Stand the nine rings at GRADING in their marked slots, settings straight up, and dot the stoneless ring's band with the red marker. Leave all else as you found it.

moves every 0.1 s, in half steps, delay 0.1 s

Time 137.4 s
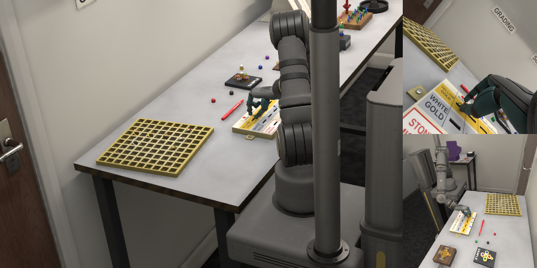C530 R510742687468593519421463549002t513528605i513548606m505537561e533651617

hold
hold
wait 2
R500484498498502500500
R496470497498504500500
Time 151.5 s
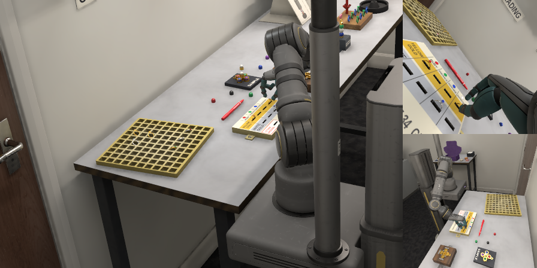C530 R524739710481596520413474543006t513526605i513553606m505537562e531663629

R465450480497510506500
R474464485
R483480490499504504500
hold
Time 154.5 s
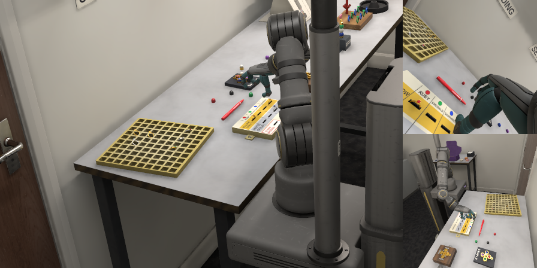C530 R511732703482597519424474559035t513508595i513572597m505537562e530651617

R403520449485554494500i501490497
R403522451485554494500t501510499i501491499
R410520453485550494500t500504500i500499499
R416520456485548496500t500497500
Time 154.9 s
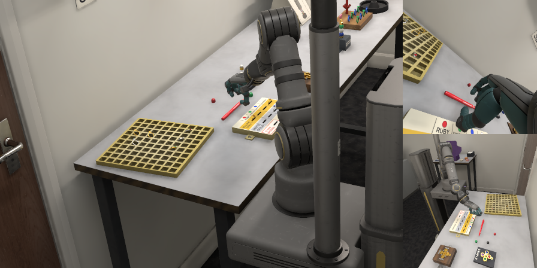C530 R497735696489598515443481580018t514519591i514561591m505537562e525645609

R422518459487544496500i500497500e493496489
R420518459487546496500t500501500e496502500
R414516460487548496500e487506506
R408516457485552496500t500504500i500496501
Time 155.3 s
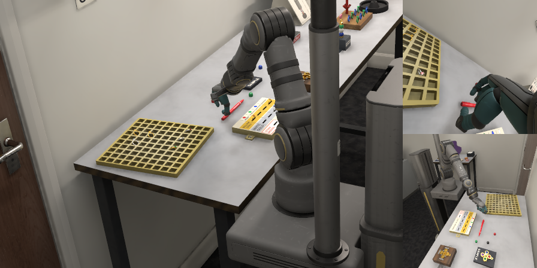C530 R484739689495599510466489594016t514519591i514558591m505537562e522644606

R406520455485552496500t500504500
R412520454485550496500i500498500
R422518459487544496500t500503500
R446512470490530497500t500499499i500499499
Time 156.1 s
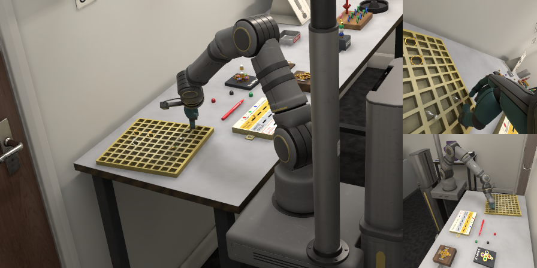C530 R465742679500600500502500600010t514523590i515554591m505537562e512649609

R500500500t501502500i500500501m500500501
Rt500501500i500499500m500500501
Rt500502500i500501500
Rt500501500
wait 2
R496508500
R492516501i500499500
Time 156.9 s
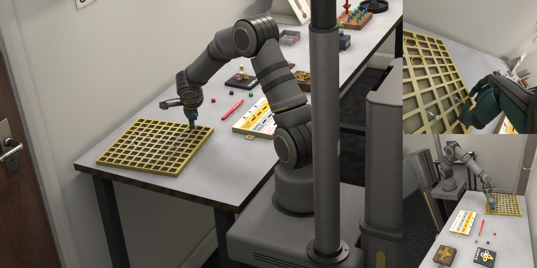C530 R465743679500600500502500600009t514525591i515555592m506537562e512649609

R490522499
R490524499
R492522501
R496518500
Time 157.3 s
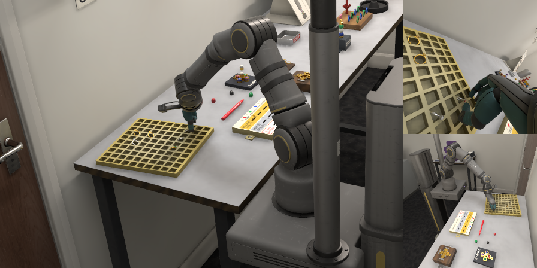C530 R464745679500600500502500600008t514525591i515554592m506537562e511650610

hold
hold
R500502500
hold
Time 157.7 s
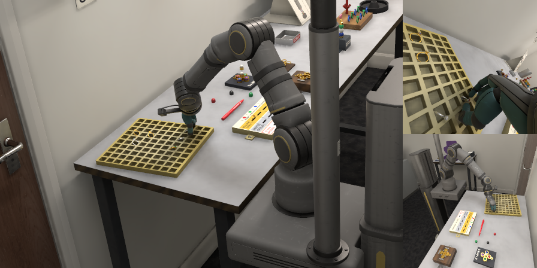C530 R463747679500600500502500600008t514525591i515554592m506537562e510651611

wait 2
Rt500502500i500497500
Rt500504500i500495500
hold
Rt500503500i500495500
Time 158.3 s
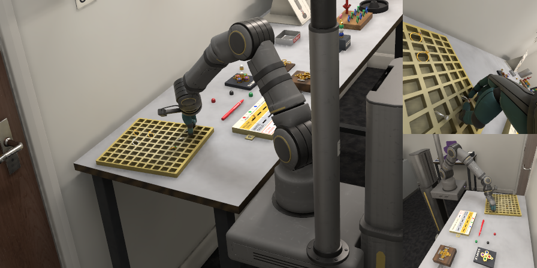C530 R463748679500600500502500600004t514527591i515551592m506537562e510651611

Ri500495500
Rt500502500i501495500
Rt500503500i501495500
Rt500504500
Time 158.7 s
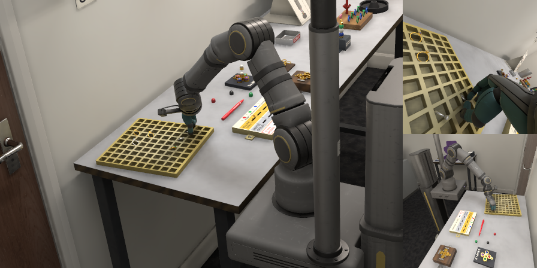C530 R463748679500600500502500600000t514530591i516545592m506537562e510651611

Rt500504500
Rt500501499i500498499
Ri500498498m500500498
hold
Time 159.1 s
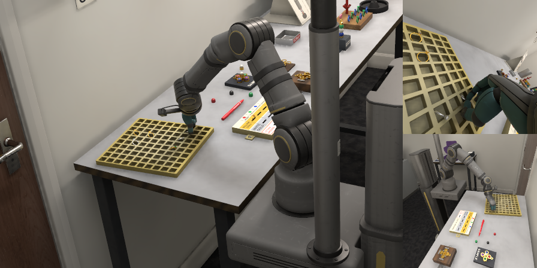C530 R463747679500600500502500600000t514531591i516544593m506537562e510651611

Rm500500498
Rm500500498
hold
R500498500
R500492500
R500482500
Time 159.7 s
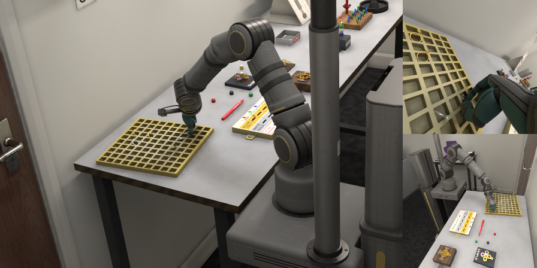C530 R463748679500600500502500600000t514530591i516544592m506537559e510651611

R500468502
R504456501
R528446499
R556444495i500499500
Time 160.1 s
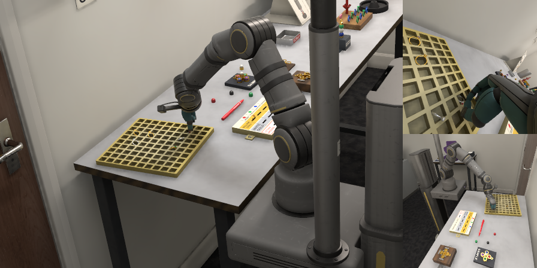C530 R464743679500600500502500600000t514531590i516543591m506537559e512649609

R588458493
R606476491t500501500
R606492491502502500500
R590500493i500499499
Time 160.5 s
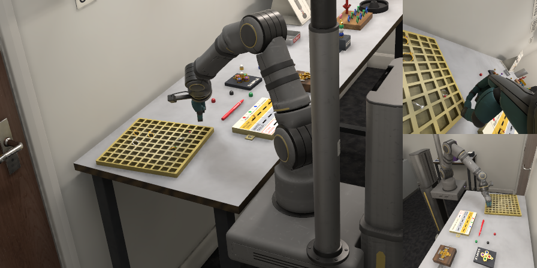C530 R473737678500600500502500600000t514531590i516542591m506537559e517644604

R562502494t500501499
hold
Ri500499500
hold
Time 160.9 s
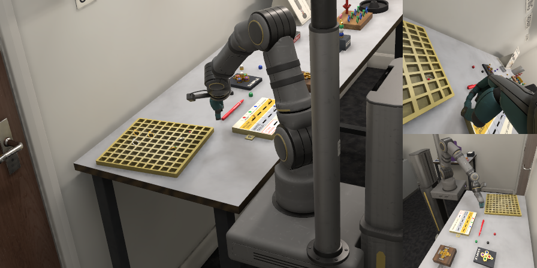C530 R485737677500600501503499600000t514532590i516542591m506537559e521641600

hold
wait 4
R481504494i500500499
R458508487t500498500i499505500m500500502
R428514475498498500500t500494501i499510501m500500503
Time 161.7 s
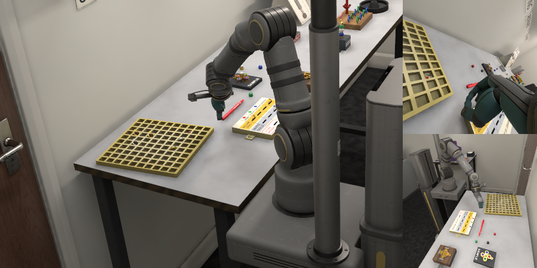C530 R485737677500600501503499600000t514532590i516542591m506537559e521641600

R407518467t500493501i498511501
R397520462i499508500
R399522462e461522523
R409520467
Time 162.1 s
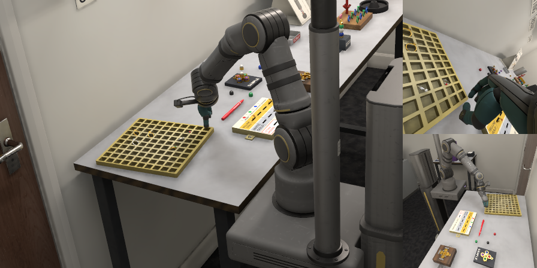C530 R474740673500600500503500600007t514525591i515553592m506537562e517643601

R426516473
R451510482
hold
hold
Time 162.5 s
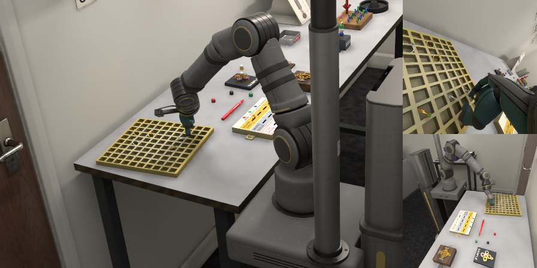C530 R462742668500600500503500600009t514525591i515554591m506537562e512646604

R496500500
R498500500
hold
hold
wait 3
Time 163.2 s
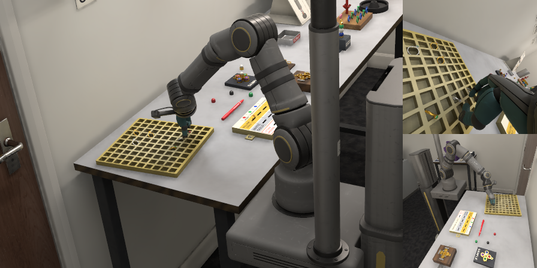C530 R460743667500600500502500600009t514525591i515554591m506537562e511646604

hold
R494506501
R490514501
R488522501
R488524501
R492522501
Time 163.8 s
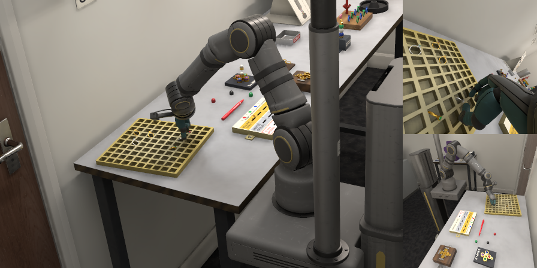C530 R459745668500600500502500600009t514525591i515554591m506537562e510647605

R494518501
hold
R500506500500502500500
hold
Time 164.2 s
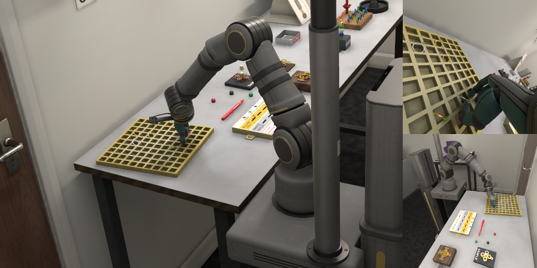C530 R458747668500600500502500600009t514525591i515554591m506537562e508649606

hold
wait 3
Rt500505500i500495501
hold
Ri500495500
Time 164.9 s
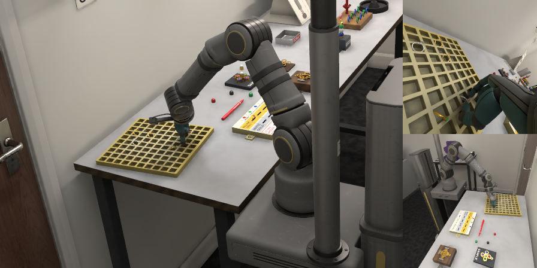C530 R458747667500600500503500600006t514527591i515552592m506537562e508649607

Ri501494500
Ri501494500
Rt500502500i501494500
Rt500503500i500496499
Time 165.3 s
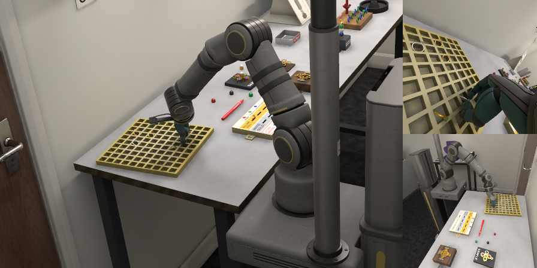C530 R458747667500600500503500600000t514529591i516546592m506537562e508649607

Rt500502499i500499499
Ri500498498
Rt500500499m500500499
Rt501501499m500500498
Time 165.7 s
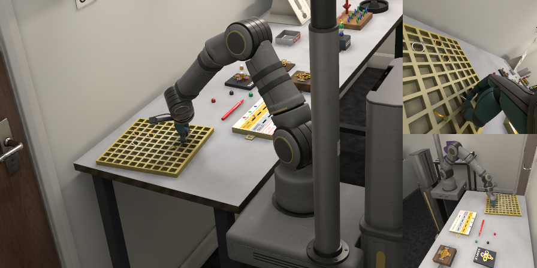C530 R458747667500600500503500600000t514531591i516544592m506537562e508649607

hold
hold
R500492502
R500484502
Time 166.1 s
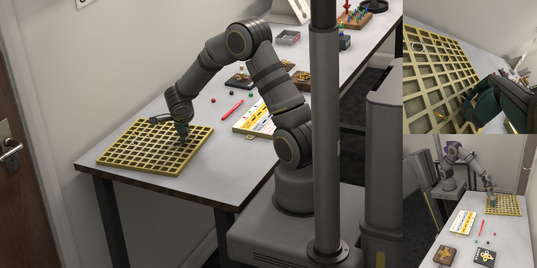C530 R458747667500600500503500600000t515530590i516543591m506537560e508649607

R500472502
R502462502
R517450506
R540442513i500499500m500500499
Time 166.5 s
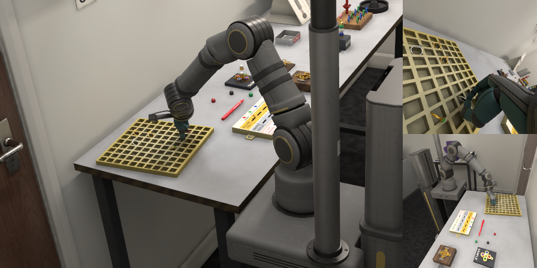C530 R458744668500600500503500600000t515531590i516543591m506537560e509648605

R571452523t499501500
R599470534500498500500
R614488538
R614498538i500498499
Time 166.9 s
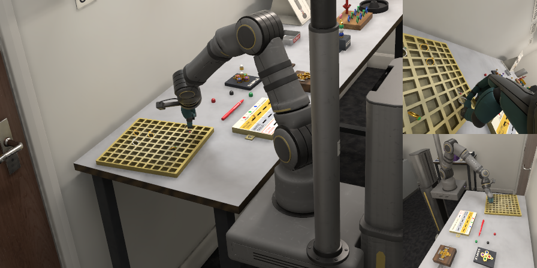C530 R468737671500600500503500600000t514531590i516543592m506537559e517643601

R601502534
R580502528
R553502520
hold
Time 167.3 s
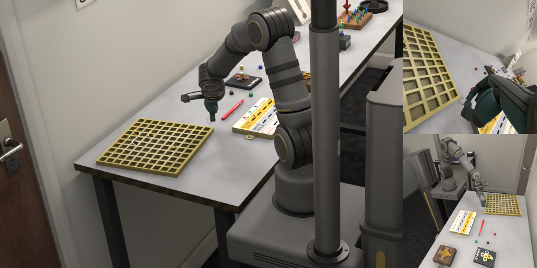C530 R482737676500600500502500600000t514531590i516543592m506537559e521642600

hold
R504500501
hold
hold
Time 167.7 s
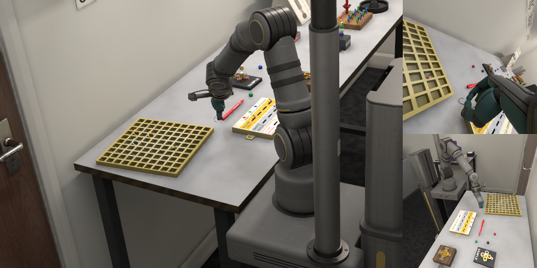C530 R485737677500600500502500600000t514531590i516543592m506537559e521641600

hold
hold
hold
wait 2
R518500512503488494500
